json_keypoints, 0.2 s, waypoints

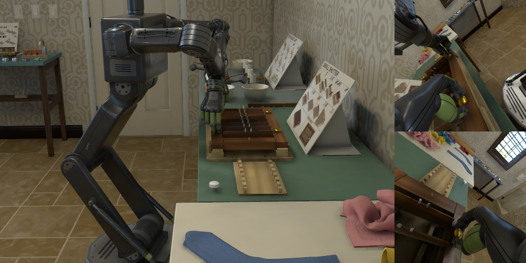R 377 -158 66, 0 -1 -100, 8 -100 1, 17, tips 15 28 124, 24 61 125, 6 61 125, -10 40 63, -21 39 57. L 311 90 67, 1 -1 -100, -29 96 -1, 17, tips 15 -30 124, 24 -63 125, 6 -62 125, -10 -40 61, -21 -40 55. Base. Camera 766 -1799 588, -26 92 -30, 96 27 -2
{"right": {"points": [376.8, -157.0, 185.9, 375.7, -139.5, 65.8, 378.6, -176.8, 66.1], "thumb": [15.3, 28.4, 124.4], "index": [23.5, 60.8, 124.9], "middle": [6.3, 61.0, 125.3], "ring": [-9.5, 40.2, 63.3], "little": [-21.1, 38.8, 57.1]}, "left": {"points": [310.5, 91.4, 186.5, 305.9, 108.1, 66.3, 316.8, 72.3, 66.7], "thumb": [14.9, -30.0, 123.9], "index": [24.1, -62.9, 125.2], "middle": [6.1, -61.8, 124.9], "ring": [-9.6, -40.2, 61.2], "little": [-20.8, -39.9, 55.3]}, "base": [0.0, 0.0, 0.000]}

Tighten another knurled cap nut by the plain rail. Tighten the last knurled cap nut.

{"right": {"points": [376.7, -156.7, 186.1, 377.6, -146.8, 66.0, 375.8, -169.2, 66.3], "thumb": [16.2, 43.0, 120.4], "index": [22.6, 54.5, 123.1], "middle": [6.1, 53.5, 122.5], "ring": [-9.5, 40.2, 60.3], "little": [-20.1, 39.8, 54.1]}, "left": {"points": [310.5, 91.8, 185.6, 309.6, 101.7, 65.4, 312.5, 79.1, 65.7], "thumb": [15.9, -40.7, 121.0], "index": [22.9, -56.0, 123.3], "middle": [6.0, -56.9, 122.9], "ring": [-9.7, -40.2, 58.2], "little": [-20.9, -39.9, 53.3]}, "base": [0.0, -0.2, 0.000]}
